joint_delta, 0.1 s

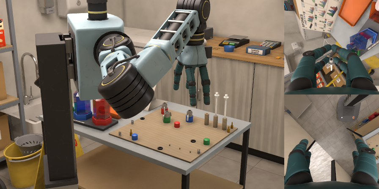R joints 107 104 -70 142 -62 115 134, 241 -340 485, 0 0 -100, 0 100 0, 112, tips 19 -66 131, 19 66 131, -19 66 131, -19 -66 131. L joints -43 0 81 122 35 -57 6, 61 698 299, 24 74 -63, -30 -56 -77, 0, tips 18 5 131, 19 -8 131, -19 -13 131, -19 12 131. Torso joints 859. Base. Camera -138 -1297 839, 23 91 -33, 97 -25 -1

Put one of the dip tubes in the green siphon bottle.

Rr500500500 L529522557496530465574500t500498499i500503498m500505498r500495498 B500500500
